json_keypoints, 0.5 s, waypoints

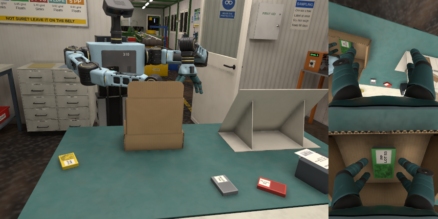R 543 40 909, 0 0 -100, 27 96 0, 63, tips 19 -40 131, 19 40 131, -19 40 131, -19 -40 131. L 481 243 1058, 14 -1 -99, 1 100 0, 112, tips 19 66 131, 19 -66 131, -19 -66 131, -19 66 131. Base. Camera 1413 -312 1347, -85 40 -34, 41 91 4
{"right": {"points": [542.6, 39.9, 1028.9, 531.2, 0.2, 908.7, 553.8, 80.4, 909.0], "thumb": [18.6, -39.7, 131.4], "index": [18.6, 39.9, 130.9], "middle": [-18.6, 39.6, 130.9], "ring": [-18.6, -39.7, 131.0]}, "left": {"points": [465.0, 243.9, 1177.3, 482.1, 309.1, 1058.2, 480.6, 177.4, 1058.7], "thumb": [18.6, 65.8, 131.3], "index": [18.6, -65.8, 131.1], "middle": [-18.6, -66.3, 131.0], "ring": [-18.6, 66.5, 131.0]}, "base": [0.0, 0.0, 0.000]}

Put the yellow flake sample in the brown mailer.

{"right": {"points": [484.0, 8.8, 1121.4, 475.0, -36.7, 1001.3, 492.7, 55.0, 1001.5], "thumb": [18.6, -44.8, 131.3], "index": [18.6, 44.9, 130.9], "middle": [-18.6, 45.6, 130.9], "ring": [-18.6, -45.7, 131.0]}, "left": {"points": [464.9, 244.0, 1177.3, 482.1, 309.2, 1058.2, 480.5, 177.5, 1058.7], "index": [18.6, -66.5, 131.3], "middle": [-18.6, -66.5, 130.9], "ring": [-18.6, 66.4, 131.0]}}
